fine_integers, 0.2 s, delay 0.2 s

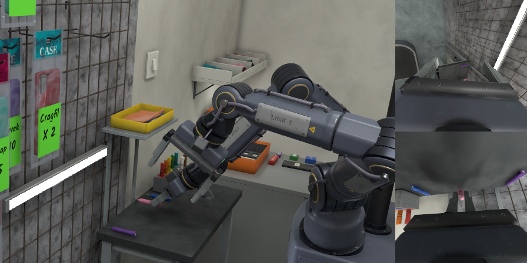R 584 73 50, 71 5 -71, -4 100 3, 15. L 372 432 290, 50 -2 -87, 86 7 50, 110. Base. Camera -66 1416 713, 36 -89 -28, -91 -40 10
58396,7334,4973,-381,23549,571,1457,37226,43242,28994,18498,19771,4790,11000,0,0,0

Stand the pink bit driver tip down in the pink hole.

56744,5517,7755,2979,23431,1924,1194,37240,43225,28978,18498,19771,4816,11000,-1,-13,0
